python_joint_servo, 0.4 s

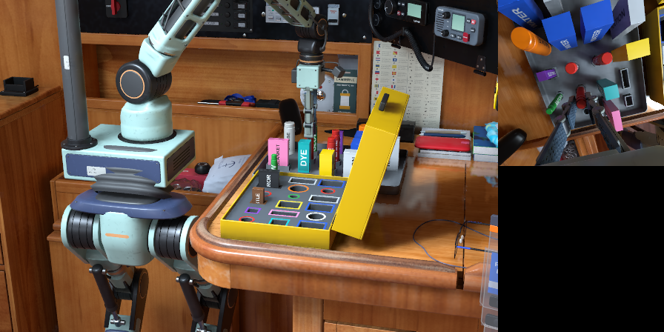R joints -80 -35 -123 110 -36 55 63, 278 -375 104, 0 0 -100, -100 0 0, 22. Torso joints 284. Base. Camera -1704 -760 720, 91 26 -34, 27 -96 -1
arm.servo_j([-1.388, -0.605, -2.153, 1.925, -0.625, 0.954, 1.106])
arm.gripper.move(0.022)
torso.move(0.284)
base.move(0.000, 0.000, 0.000)

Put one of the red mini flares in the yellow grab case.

arm.servo_j([-1.277, -0.504, -2.034, 1.857, -0.508, 1.100, 1.004])
arm.gripper.move(0.016)
